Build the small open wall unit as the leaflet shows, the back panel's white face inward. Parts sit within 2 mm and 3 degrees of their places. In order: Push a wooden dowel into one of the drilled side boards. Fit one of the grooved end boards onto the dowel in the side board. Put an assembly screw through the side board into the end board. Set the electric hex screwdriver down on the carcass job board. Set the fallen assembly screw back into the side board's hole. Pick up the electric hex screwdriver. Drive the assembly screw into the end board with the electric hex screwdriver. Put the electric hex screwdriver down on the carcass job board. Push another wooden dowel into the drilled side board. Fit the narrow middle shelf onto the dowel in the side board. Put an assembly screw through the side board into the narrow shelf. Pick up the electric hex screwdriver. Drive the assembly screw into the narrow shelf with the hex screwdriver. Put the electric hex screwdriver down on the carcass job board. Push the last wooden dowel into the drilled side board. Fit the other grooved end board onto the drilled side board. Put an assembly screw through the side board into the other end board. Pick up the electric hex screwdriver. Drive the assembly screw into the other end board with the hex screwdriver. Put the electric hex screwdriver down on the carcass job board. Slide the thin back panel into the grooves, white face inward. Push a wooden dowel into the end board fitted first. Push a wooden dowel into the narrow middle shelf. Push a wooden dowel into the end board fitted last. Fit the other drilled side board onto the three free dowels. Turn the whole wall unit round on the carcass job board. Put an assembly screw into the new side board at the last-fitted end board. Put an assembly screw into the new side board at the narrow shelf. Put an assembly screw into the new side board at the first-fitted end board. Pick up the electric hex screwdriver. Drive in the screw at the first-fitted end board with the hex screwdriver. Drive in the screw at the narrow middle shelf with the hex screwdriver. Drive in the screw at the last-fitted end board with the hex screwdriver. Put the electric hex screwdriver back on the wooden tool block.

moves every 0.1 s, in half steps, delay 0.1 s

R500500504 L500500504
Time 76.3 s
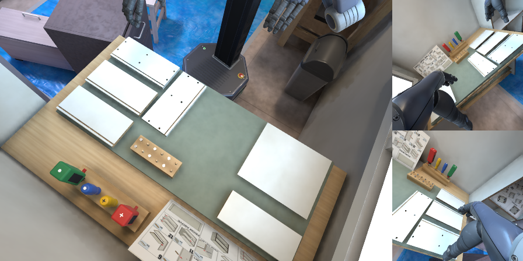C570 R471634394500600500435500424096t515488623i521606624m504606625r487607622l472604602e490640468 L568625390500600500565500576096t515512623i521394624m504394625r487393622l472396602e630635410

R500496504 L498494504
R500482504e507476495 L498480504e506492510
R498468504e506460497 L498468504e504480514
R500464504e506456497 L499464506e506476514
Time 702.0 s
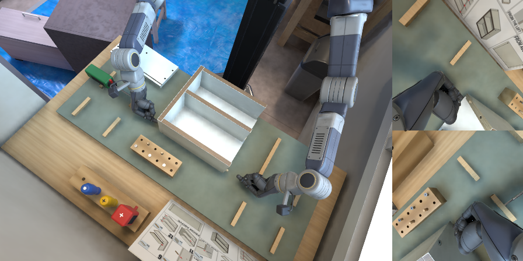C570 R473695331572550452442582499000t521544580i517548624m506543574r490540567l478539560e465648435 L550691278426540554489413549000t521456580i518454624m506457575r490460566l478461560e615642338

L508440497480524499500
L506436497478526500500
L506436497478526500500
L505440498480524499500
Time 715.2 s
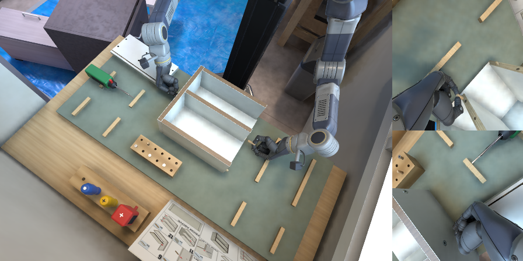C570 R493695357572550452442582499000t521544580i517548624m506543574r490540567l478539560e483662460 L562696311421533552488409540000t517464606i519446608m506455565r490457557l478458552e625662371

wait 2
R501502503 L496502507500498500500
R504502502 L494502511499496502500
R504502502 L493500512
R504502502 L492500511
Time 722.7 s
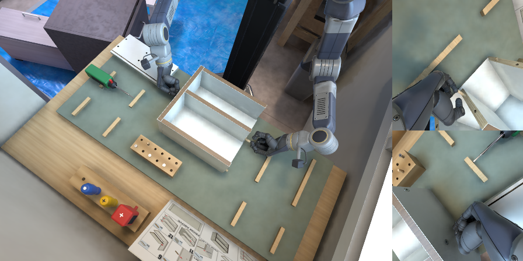C570 R494695356572550452442582499000t521544580i517548624m506543574r490540567l478539560e483662460 L561695315418523552495406535006t518468607i518438608m506457574r490460566l478461560e623664375

L497500505
L495500506i500501500
L495498506
L494496503
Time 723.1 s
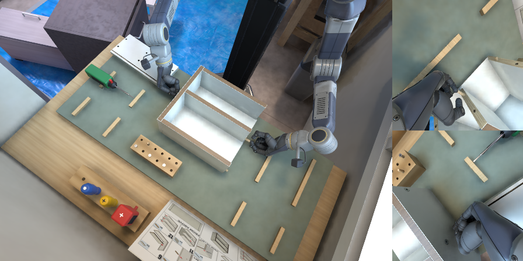C570 R494695356572550452442582499000t521544580i517548624m506543574r490540567l478539560e483662460 L561695315417524551495406535006t518468607i518438607m506457574r490460566l478461560e624664375

L494496503
L494496503i500500501
hold
L495498506
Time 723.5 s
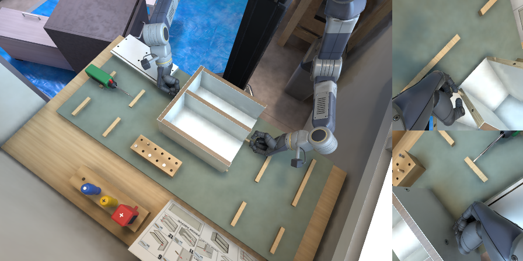C570 R494695356572550452442582499000t521544580i517548624m506543574r490540567l478539560e483662460 L560694315418524551495406535006t518468607i518438608m506457574r490460566l478461560e624664374

L495498506
L494500508
L494500508
L494500508i499499501
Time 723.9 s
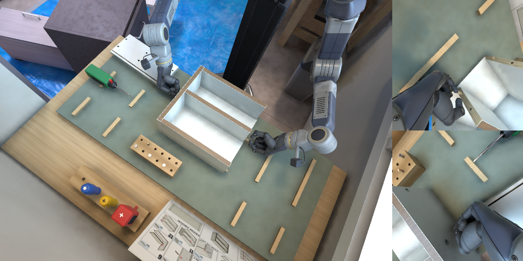C570 R494695356572550452442582499000t521544580i517548624m506543574r490540567l478539560e483662460 L559694315418524551495406535005t518468607i518439608m506457574r490460566l478461560e623664374

hold
L500502504
L507502499i499498501
L512500495
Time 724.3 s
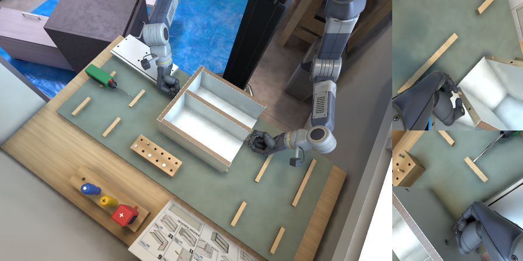C570 R494695356572550452442582499000t521544580i517548624m506543574r490540567l478539560e483662460 L559693315418524552495406535005t518468607i518439608m506457574r490460566l478461560e623664374

L515500492
L516500491i500500499
L512500495
hold
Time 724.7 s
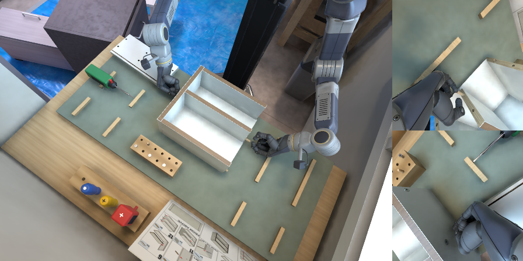C570 R494695356572550452442582499000t521544580i517548624m506543574r490540567l478539560e483662460 L563693313418523552495406535006t518468607i518437608m506457574r490460566l478461560e625663373

Li500501500
L498500504
hold
hold
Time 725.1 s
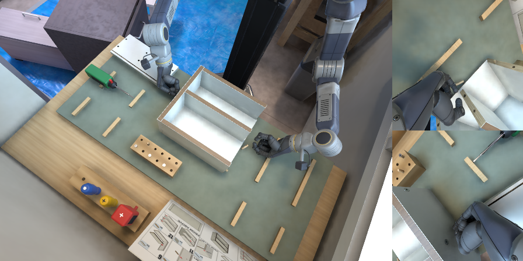C570 R494695356572550452442582499000t521544580i517548624m506543574r490540567l478539560e483662460 L563693313418523552495406535006t518468607i518438608m506457574r490460566l478461560e625663373

hold
hold
hold
hold
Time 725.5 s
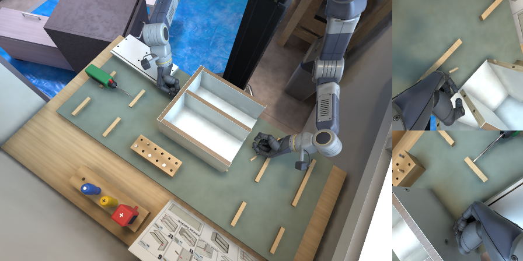C570 R494695356572550452442582499000t521544580i517548624m506543574r490540567l478539560e483662460 L563693313418523552495406535006t518468607i518438608m506457574r490460566l478461560e625663373

hold
hold
hold
hold
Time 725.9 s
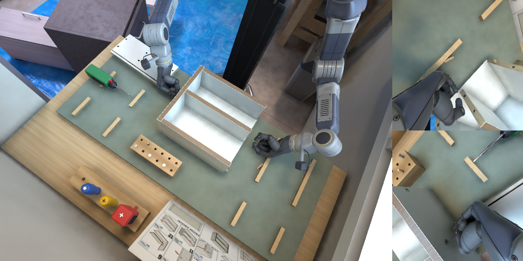C570 R494695356572550452442582499000t521544580i517548624m506543574r490540567l478539560e483662460 L563693313418523552495406535006t518468607i518438608m506457574r490460566l478461560e625663373

R495502506 L500498500496504498500t500502500i500498500
R491502509 L503496499491508495500t499510501i499490500
R490502511 L505494496485514494500t499513501i499487500
R490502511 L504490493480520492500i499490500
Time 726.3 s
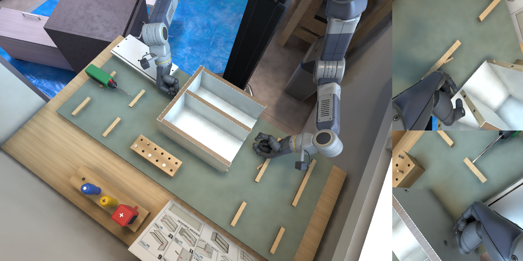C570 R493695357572550452442582499000t521544580i517548624m506543574r490540567l478539560e483662461 L563693312420528554495408539015t517474607i517432608m506457574r490460566l478461560e626662371

L506488489476522490500t499505499
L507488490474524489500
L507488490474524489500
L506488489474524489500
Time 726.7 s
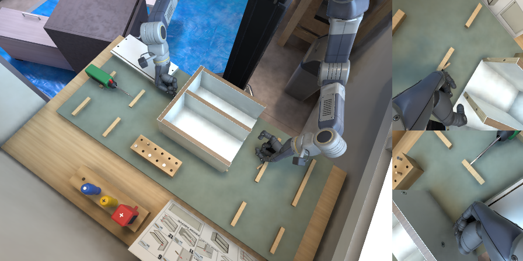C570 R492695358572550452442582499000t521544580i517548624m506543574r490540567l478539560e483662461 L566691309434544560496417556026t516482607i517425608m506457574r490460566l478461560e628659366

L505488491474524489500e520482479
L506488492474524489500
L505490491474524489500
L503494490474524489500
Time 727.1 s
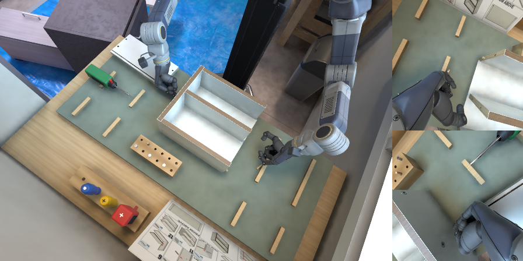C570 R492695358572550452442582499000t521544580i517548624m506543574r490540567l478539560e483662461 L568689306450561561501430572026t516482606i517425608m506457574r490460566l478461560e631656362

L500500491474522489500
L498502490474522489500
L498504490474524489500
L498506490473524490500
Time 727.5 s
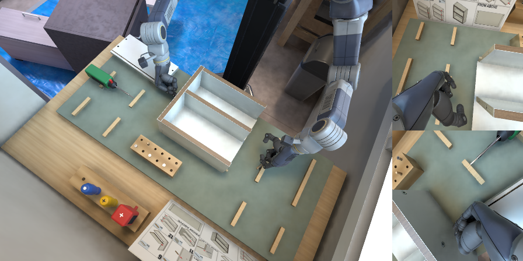C570 R492695358572550452442582499000t521544580i517548624m506543574r490540567l478539560e483662461 L569689303467577555510445583026t516482606i517425608m506457574r490460566l478461560e632655360

L498506490473524490500
L498506490474524489500
L498506490474524489500e513492500
L497506492474522489500
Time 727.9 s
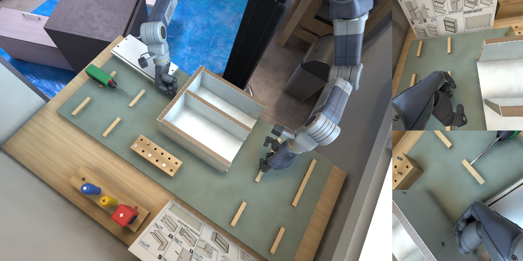C570 R492695358572550452442582499000t521544580i517548624m506543574r490540567l478539560e483662461 L569691300483589543522461589026t516482606i517425608m506457574r490460566l478461560e633654360

L498508490473522488500
L497508492474524489500
L499506493474524489500
L499508493474524489500
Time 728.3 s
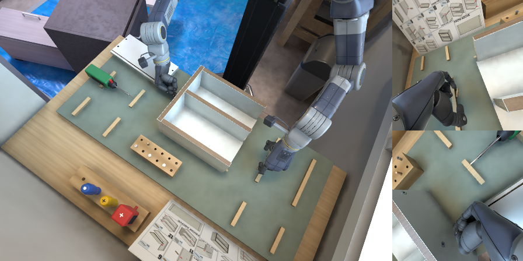C570 R492695358572550452442582499000t521544580i517548624m506543574r490540567l478539560e483662461 L570693297496596529534474590026t516482606i517425608m506457574r490460566l478461560e634654361

L499508493474524489500
L499508493474524489500
L499508493473524490500e518498516
L499510493473522490500
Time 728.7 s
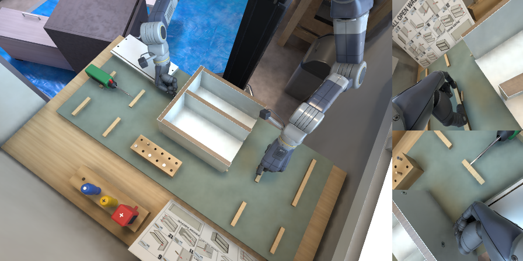C570 R492695358572550452442582499000t521544580i517548624m506543574r490540567l478539560e483662461 L570694294509599509549488586026t516482606i517425608m506457574r490460566l478461560e635655363

L499518493478520491500
L498524495484516492500
L499526497489510494500
L499524502494506499500
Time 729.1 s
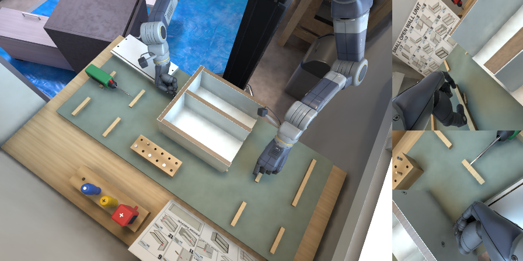C570 R492695358572550452442582499000t521544580i517548624m506543574r490540567l478539560e483662461 L571699291516598489562498578026t516482606i517425608m506457574r490460566l478461560e637656367

L500514504
L498506504498500499500
hold
L498500504
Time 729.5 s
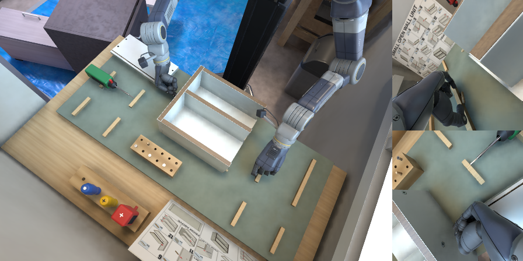C570 R492695358572550452442582499000t521544580i517548624m506543574r490540567l478539560e483662461 L571701290517598487563500577026t516482606i517425608m506457574r490460566l478461560e636656369

hold
hold
L499510502500498500500
L499522502500496500500
L498524504
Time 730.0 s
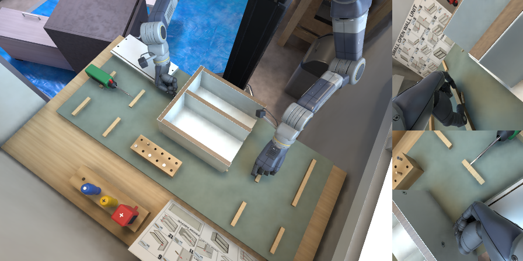C570 R492695358572550452442582499000t521544580i517548624m506543574r490540567l478539560e483662461 L571703290517598487562500578026t516482606i517425608m506457574r490460566l478461560e636657370

L499522502500498500500
L499516502
L501510503
L501506503
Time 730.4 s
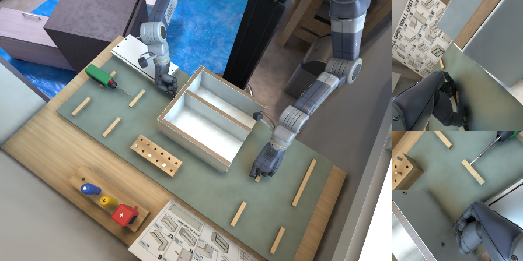C570 R492695358572550452442582499000t521544580i517548624m506543574r490540567l478539560e483662461 L571706290517598488561499579026t516482606i517425608m506457574r490460566l478461560e635658370

hold
hold
Lt500495500i500505500
hold
Li500505500
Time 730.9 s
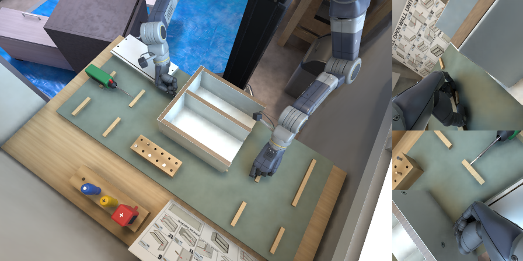C570 R492695358572550452442582499000t521544580i517548624m506543574r490540567l478539560e483662461 L571707291517598488561499579023t517480607i517428608m506457574r490460566l478461560e634658371

Li501505500
hold
Lt499501500i500501500
Lt499499499i500503499m500500499r500500499l501500499
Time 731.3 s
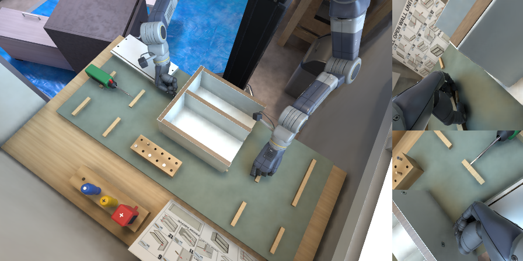C570 R492695358572550452442582499000t521544580i517548624m506543574r490540567l478539560e483662461 L571707291517598488561499579018t518478607i518433608m506457574r490460566l478461560e634658371

Lm500500497r500500498l501500498
Lr500500497
Lt499498500m500500497l500500498
Lr500499498l500499498
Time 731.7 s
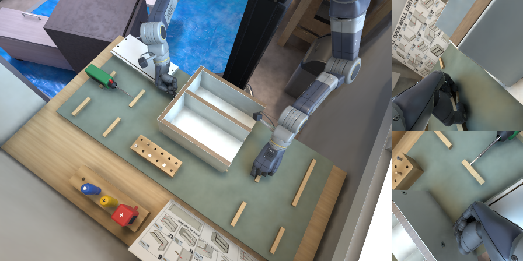C570 R492695358572550452442582499000t521544580i517548624m506543574r490540567l478539560e483662461 L571707291517598488561499579017t518478606i518435607m506457572r490460564l479461558e634658371

Li500501500
Lt499498500i500502500
hold
Li500501500
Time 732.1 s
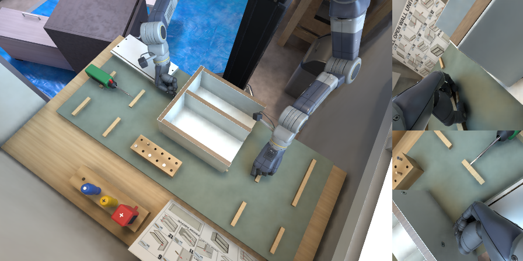C570 R492695358572550452442582499000t521544580i517548624m506543574r490540567l478539560e483662461 L571707291517598488561499579015t518477606i518436607m507457570r490459562l479460556e635658371

Lt498498499i500502500
Lm500500499r500500499
L499502502500498500500t499499500i500501500
L501502503500494500500t500501500i500500499m500500501r500500501
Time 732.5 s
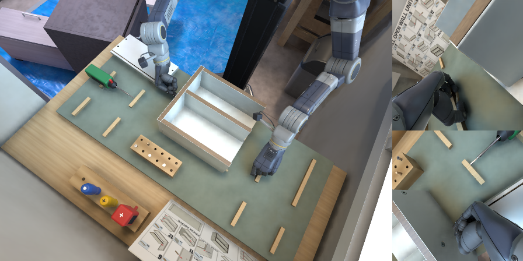C570 R492695358572550452442582499000t521544580i517548624m506543574r490540567l478539560e483662461 L571707291517598488561499579014t518475607i518437608m507457569r490459562l479460556e634658371

L502500505500490500500t500502500i500498500m500500501r500500501
L503500508500488500500t500504500i500497500
L500500509500488500500t499505500i499495500
L501500507500490500500t499503500i499493500m500500501r500500501l500500501
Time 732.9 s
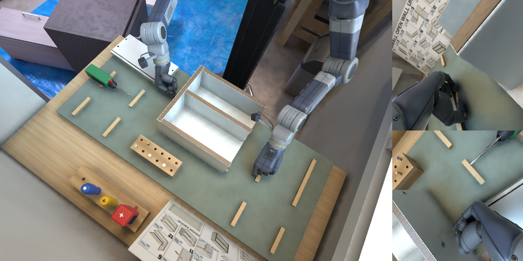C570 R492695358572550452442582499000t521544580i517548624m506543574r490540567l478539560e483662461 L572707291518598489555499583017t518478607i518435607m507457570r490459562l479460556e633660373

L501502507500494500500t499500500m500500503r500500502l500500502
L502502505t499498500l500501502
L503500508i499498501r500500502l500500501
L502500510r500501501l500500501
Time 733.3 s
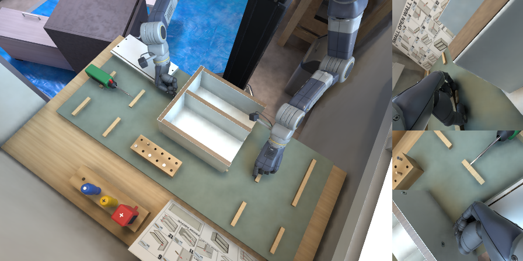C570 R492695358572550452442582499000t521544580i517548624m506543574r490540567l478539560e483662461 L572707292518598490551500586022t517479607i517428607m507457573r490459564l478461558e631661375

L501502512i500499500
L501502514e510498507
L501502516e511498508
L499502515e509498509
